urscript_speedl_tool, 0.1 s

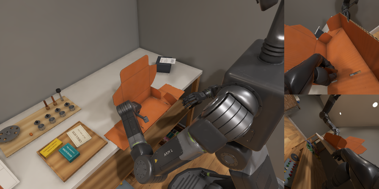R 269 908 932, -75 64 -16, -49 -71 -51, 88, tips 14 -5 125, 21 99 126, 4 98 126, -13 99 122, -28 98 106. L -82 800 755, -21 96 20, -46 8 -88, 0, tips 18 -38 124, 23 -50 125, 5 -49 124, -12 -48 121, -27 -50 108. Base. Camera 1639, -3 64 76, 100 5 0

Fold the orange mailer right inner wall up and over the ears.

speedl(in_tool([-0.075, -0.004, 0.047, 0.00, 0.00, 0.00]), a=5) # right
rq_move(19) # right
set_thumb([0.000, 0.000, 0.000]) # right
set_index([0.000, 0.000, 0.000]) # right
set_middle([0.000, 0.000, 0.000]) # right
set_ring([0.000, 0.000, 0.000]) # right
set_little([0.000, 0.000, 0.000]) # right
speedl(in_tool([0.000, 0.000, 0.000, 0.00, 0.00, 0.00]), a=5) # left
rq_move(255) # left
set_thumb([0.000, 0.000, 0.000]) # left
set_index([0.000, 0.000, 0.000]) # left
set_middle([0.000, 0.000, 0.000]) # left
set_ring([0.000, 0.000, 0.000]) # left
set_little([0.000, 0.000, 0.000]) # left
set_base([0.000, 0.000, 0.00])
